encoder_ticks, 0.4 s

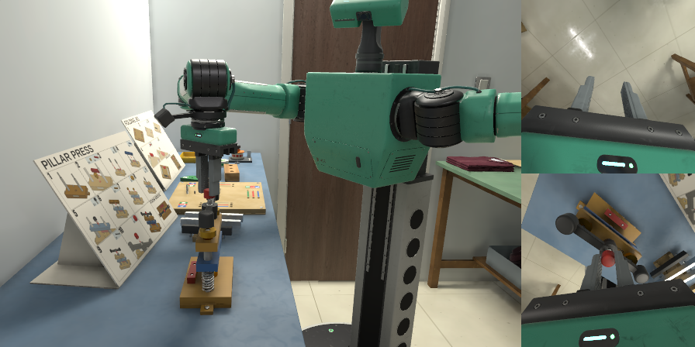R joints 95 0 -85 72 -87 96 55, 603 119 214, 0 0 -100, 30 -95 0, 21. L joints 71 113 -63 86 96 -101 -99, 263 799 253, -1 0 -100, -96 -26 1, 42. Torso joints 623. Base. Camera 923 797 431, -53 -81 -24, -84 54 2
3132,2047,1082,2864,1061,3142,2670,21,2856,3335,1333,3029,3142,905,918,42,623,0,0,2048

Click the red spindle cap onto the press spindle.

3125,2051,1078,2873,1057,3135,2674,0,2856,3335,1333,3029,3142,905,918,42,623,0,0,2048
